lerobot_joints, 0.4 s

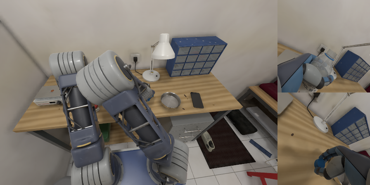R joints 119 -34 121 137 -18 -1 71, 600 -131 65, 0 0 -100, 77 -64 0, 21, tips 12 21 104, 20 55 106, 4 54 105, -9 36 47. L joints 10 43 -2 121 -61 -81 103, 712 39 153, 8 -100 -5, -100 -8 1, 25, tips 13 -19 103, 17 -60 104, 3 -53 104, -10 -59 102. Torso joints 530. Camera 140 -9 659, 66 -8 -75, -12 -99 0
{"right_j1.pos": 118.6, "right_j2.pos": -34.3, "right_j3.pos": 120.5, "right_j4.pos": 137.4, "right_j5.pos": -17.6, "right_j6.pos": -0.8, "right_j7.pos": 71.0, "right_grip.pos": 26, "right_thumb_x.pos": 12.5, "right_thumb_y.pos": 21.4, "right_thumb_z.pos": 104.2, "right_index_x.pos": 20.3, "right_index_y.pos": 55.3, "right_index_z.pos": 105.5, "right_middle_x.pos": 4.3, "right_middle_y.pos": 54.4, "right_middle_z.pos": 105.1, "right_ring_x.pos": -8.7, "right_ring_y.pos": 36.2, "right_ring_z.pos": 46.9, "left_j1.pos": 9.9, "left_j2.pos": 43.1, "left_j3.pos": -2.5, "left_j4.pos": 120.7, "left_j5.pos": -61.2, "left_j6.pos": -80.9, "left_j7.pos": 103.4, "left_grip.pos": 31, "left_thumb_x.pos": 13.2, "left_thumb_y.pos": -19.1, "left_thumb_z.pos": 102.7, "left_index_x.pos": 16.8, "left_index_y.pos": -60.5, "left_index_z.pos": 104.0, "left_middle_x.pos": 2.7, "left_middle_y.pos": -52.5, "left_middle_z.pos": 104.4, "left_ring_x.pos": -10.3, "left_ring_y.pos": -58.6, "left_ring_z.pos": 101.7, "t1.pos": 530.4}

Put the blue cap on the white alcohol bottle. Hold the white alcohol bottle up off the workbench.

{"right_j1.pos": 116.0, "right_j2.pos": -31.1, "right_j3.pos": 117.6, "right_j4.pos": 136.8, "right_j5.pos": -18.4, "right_j6.pos": 2.8, "right_j7.pos": 69.9, "right_grip.pos": 8, "right_thumb_x.pos": 15.9, "right_thumb_y.pos": 52.9, "right_thumb_z.pos": 90.7, "right_index_x.pos": 17.5, "right_index_y.pos": 37.9, "right_index_z.pos": 99.0, "right_middle_x.pos": 4.3, "right_middle_y.pos": 39.4, "right_middle_z.pos": 98.1, "right_ring_x.pos": -8.6, "right_ring_y.pos": 35.5, "right_ring_z.pos": 47.4, "left_j1.pos": 8.2, "left_j2.pos": 40.8, "left_j3.pos": -2.0, "left_j4.pos": 130.9, "left_j5.pos": -41.6, "left_j6.pos": -81.9, "left_j7.pos": 94.8, "left_grip.pos": 12, "left_thumb_x.pos": 14.8, "left_thumb_y.pos": -46.0, "left_thumb_z.pos": 94.6, "left_index_x.pos": 16.8, "left_index_y.pos": -44.5, "left_index_z.pos": 100.9, "left_middle_x.pos": 3.5, "left_middle_y.pos": -42.1, "left_middle_z.pos": 100.5, "left_ring_x.pos": -10.2, "left_ring_y.pos": -54.3, "left_ring_z.pos": 100.8, "t1.pos": 529.4}
